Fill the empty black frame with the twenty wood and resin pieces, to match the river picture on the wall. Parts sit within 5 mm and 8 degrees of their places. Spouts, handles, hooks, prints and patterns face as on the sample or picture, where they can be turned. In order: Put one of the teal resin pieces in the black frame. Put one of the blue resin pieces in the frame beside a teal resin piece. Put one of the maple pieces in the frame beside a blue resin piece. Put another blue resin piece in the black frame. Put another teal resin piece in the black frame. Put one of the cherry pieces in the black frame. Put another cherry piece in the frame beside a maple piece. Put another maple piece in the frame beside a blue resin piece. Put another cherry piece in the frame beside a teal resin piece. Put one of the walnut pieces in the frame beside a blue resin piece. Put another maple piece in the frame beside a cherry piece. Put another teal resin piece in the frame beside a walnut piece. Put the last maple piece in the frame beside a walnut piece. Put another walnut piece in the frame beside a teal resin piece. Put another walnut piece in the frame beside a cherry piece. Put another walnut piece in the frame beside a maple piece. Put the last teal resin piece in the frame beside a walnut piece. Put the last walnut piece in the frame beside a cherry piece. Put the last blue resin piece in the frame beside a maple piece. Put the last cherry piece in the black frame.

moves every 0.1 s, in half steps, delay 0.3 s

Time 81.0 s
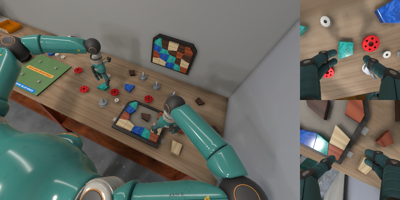C555 R534664313500600500596500529066t500458646i512541647m488541647e556590243 L440668397500600499573499432058t500538645i512463646m488463647e370601375

R547512461499432498500 L502504499
R536520472500442500500
R522526484500456500500
R510526494499474498500
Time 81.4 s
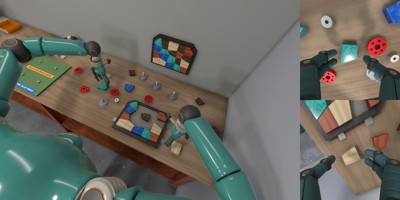C555 R545665303500600500567500574067t500458646i512541647m488541647e556594231 L440671398500600500573500432058t500538645i512463646m488463647e370602375

R503524497499488498500
hold
R498504501
hold
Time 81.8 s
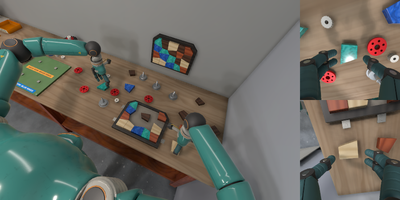C555 R548671301500600500549500587067t500458646i512541647m488541647e555595229 L440671398500600500573500432058t500538645i512463646m488463647e370602375

R500500500
R500502500 L500502500
R497512499498500501500 L495512498
R493522499 L490524496t500497500i500503500m500502500
R496528500t500504500i500497500m500497500 L490530498m500503500
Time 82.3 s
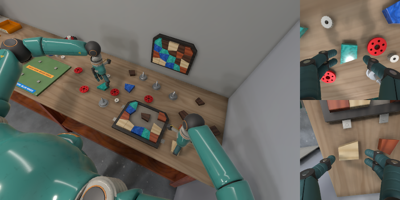C555 R548671301500600500549500587067t500458646i512541647m488541647e556595229 L440671398500600500573500432058t500538645i512463646m488463647e370602375

R498532501t500502500m500498500 L496532500i500502500
R500528500t500504500m500497500 L500530500t500496500i500503500m500504500
R500520500t500503500i500497500m500497500 L500522500i500503500
R500510500t500505500i500495500m500495500 L500512500t500495500i500505500m500505500
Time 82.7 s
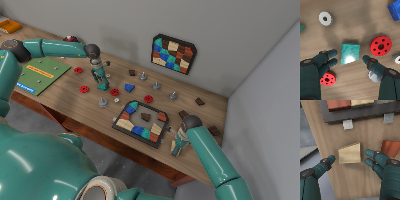C555 R547676301500600499549501587064t500459646i512541647m488540647e556596231 L438676397500600500573500432054t500536645i512465646m488465647e368605375

R500504500501500502500t500505500i500495500m500495500 L500506500t500495500i500505500m500505500
Rt500505500i500495500m500495500 Lt500495500i500505500m500505500
Rt500501500i500495500m500495500 Lt500501500i500505500m500501500
Rt500501500i500499500m500499500 L501500502t500498500i500501500m500502500
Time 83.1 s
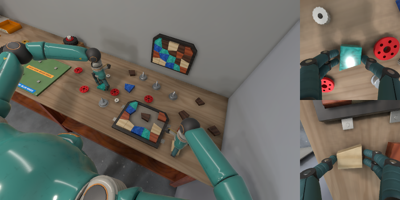C555 R547680301500600499549501587057t500463646i512536647m488537647e556596232 L438680397500600500573500432047t500532645i512468646m488468647e369607376

Rt500505499i500497499m500497499 Lt500493499i500504499m500505499
Rt500511498i500494499m500494499 Lt500488497i500506498m500508498
Rt500513497i500492498m500492498 Lt500488497i500507498m500509498
R502498499 Lt500488497i500509498m500510498
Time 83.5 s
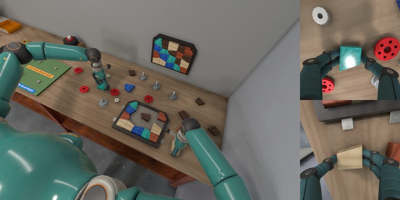C555 R547680301499600500549501587054t500464646i512534647m488535647e556596232 L438680397500600500573500432045t500532646i512471647m488469647e369607376

R502488499t500512498i500491499m500490499
R498472501500498500500
R494450507500480500500
R487434516499460498500
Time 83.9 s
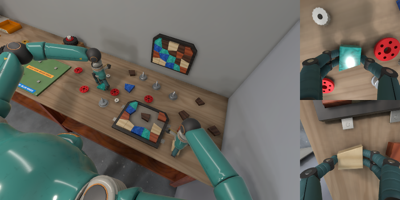C555 R547679300499600499549501587051t500466645i512534647m488535646e556596231 L438680397500600500573500432042t500530645i512471646m488470647e369607376

R469434541499446498500e500480537
R451446564500436500500e501472569
R441464581500432500500e499472591
R438484585500432500500e494478604 L500500500
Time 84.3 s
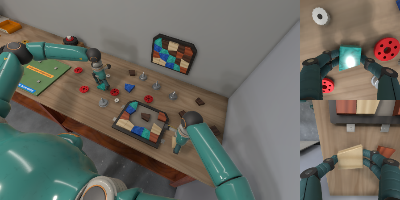C555 R544667305500600499525501597051t500466645i512534647m488535647e556593233 L438680397500600500573500432042t500530645i512471646m488470647e369607376

R435496588500432500500e488480607
R435500588500434500500e480484608
R435500588500434500500
R436502585500432500500
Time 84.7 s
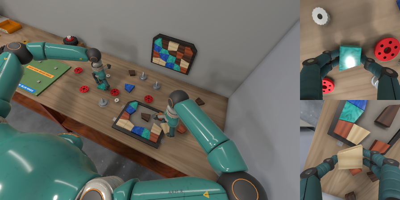C555 R531662323500600499474501596051t500466645i512534647m488535647e555588255 L438680397500600500573500432042t500530645i512471646m488470647e369607376

R438506585503434501500
R444516578503438501500
R456530560500446500500e470516569
R471542538500456500500e479518548 Le502494499
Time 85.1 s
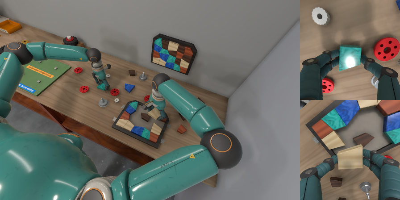C555 R517662342500600499431501572051t500466645i512534647m488535647e549588278 L438680397500600500573500432042t500530645i512471646m488470647e369607376

R486540519502472499500
R496528506502484499500
R500516500
hold
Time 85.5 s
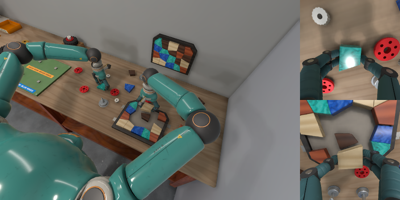C555 R511670352501600499411501545051t500466645i512534647m488535647e544592289 L438680397500600500573500432042t500530645i512471646m488470647e369606376

hold
R504508498
R506516498501502502500
R504520498
R500522500
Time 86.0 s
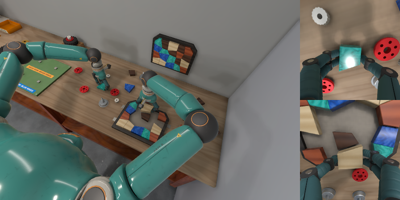C555 R511672352501600499410501543051t500466645i512534647m488535647e544593290 L438680397500600500573500432042t500530645i512471646m488470647e369606376

R500520500
R500514500
R500508500
hold
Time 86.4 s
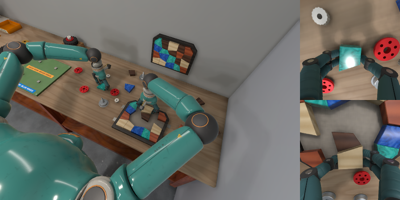C555 R511677352500600499410500543051t500466645i512534647m488535647e545595290 L438680397500600500573500432042t500530645i512471646m488470647e369606376

hold
R500502500t500509499i500493499m500493499 L500486500
Rt500503500i500498500m500498500 L502470499501498502500
R500500500t500499500i500501500m500501500 L506446493
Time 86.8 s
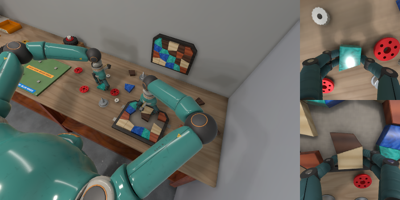C555 R511678352500600500410500543051t500466645i512534647m488535647e545596290 L438680397500600500573500432042t500530645i512471646m488470647e369606376

R500498500t500498500i500502500m500502500 L516430482500496500500
R500488500t500497500i500503500m500503500 L536432461500494500500
R502474499t500496500i500504500m500504500 L558446441500494500500
R509454496500506500500t500496500i500504500e499474487 L573466426498494501500
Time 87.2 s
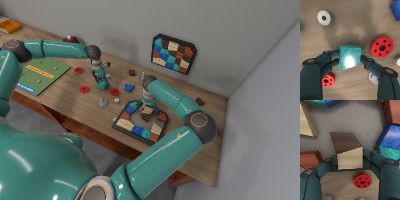C555 R511678352500600499410500543054t500464646i512535647m488536647e545596290 L439672396500600500574501433042t500530645i512471646m488470647e370601375

R523442493499512498500 L578484422498494501500
R553448486499516498500 L578496422500494500500e572488490
R579466477500520500500 L580500421500494500500e576490485
R595482473502522499500 L581500420500494500500e581494481
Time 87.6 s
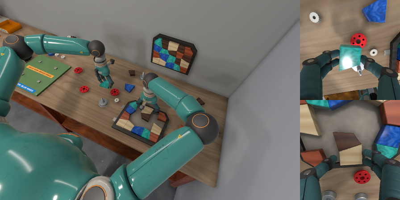C555 R513671351500600500411501546061t500461646i512538647m488539647e545591287 L453662383500600500577500437042t500530645i512471646m488470647e381597374

R601494473501522497500 L579500419499494498500e579496477
R601500473499522498500 L577500420499494498500e579494471
R601500473499522498500 L578500422498494501500
R601500471499520498500 L580500421498494501500
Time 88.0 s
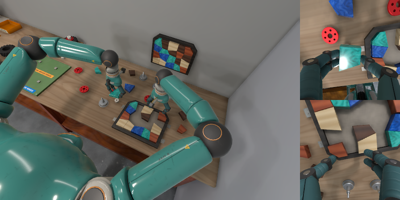C555 R530664346501600500419501559063t500460646i512539647m488540647e551591275 L470662366499600500580501440042t500530645i512471646m488470647e398595369

R601502471499520498500 L577502420499494498500
R599500473501522497500e509504470 L574506423501494497500
R599500473501522497500e507504475 L570514429500494500500
R599498473502522499500e507508482 L556528446500494500500
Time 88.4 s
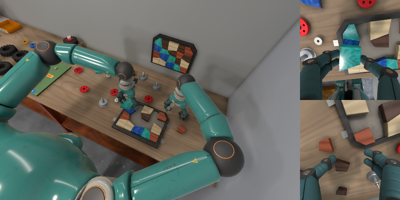C555 R552664340502600499430502571063t500460646i512539647m488540647e555593266 L487662348499600500583500444042t500530645i512471646m488470647e417595360

R601502471499522498500e507512491 L537542463
R599498473499522498500e503508497 L519538483499498498500
R598502474499522498500e502510504 L506532493
R596502475501520497500 L500516500
